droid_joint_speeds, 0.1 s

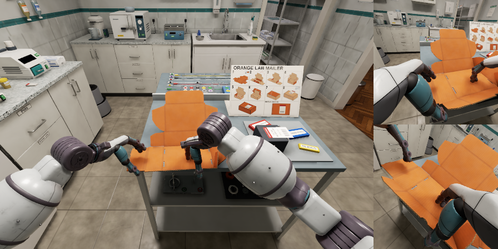R joints 62 28 -46 111 37 -92 37, 659 -31 886, -20 -1 -98, 93 30 -20, 101, tips 22 -3 154, 30 119 155, 6 117 155. L joints 36 46 -18 118 52 -60 48, 663 196 915, 3 -57 -82, -100 -5 0, 103, tips 22 3 153, 30 -120 155, 6 -120 154. Torso joints 482. Base. Head 0 38. Camera 199 0 1458, 79 0 -62, 0 -100 0

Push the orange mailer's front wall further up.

[0.00, 0.00, 0.00, -0.01, 0.00, 0.00, 0.00, 0.10, 0.000, 0.000, 0.000, 0.000, 0.000, 0.000, 0.000, 0.000, 0.000, 0.00, -0.09, -0.09, -0.15, -0.14, 0.07, -0.07, 0.14, 0.000, 0.000, 0.000, 0.000, 0.000, 0.000, 0.000, 0.000, 0.000, 0.000, 0.000, 0.000, 0.00, 0.00, 0.00]
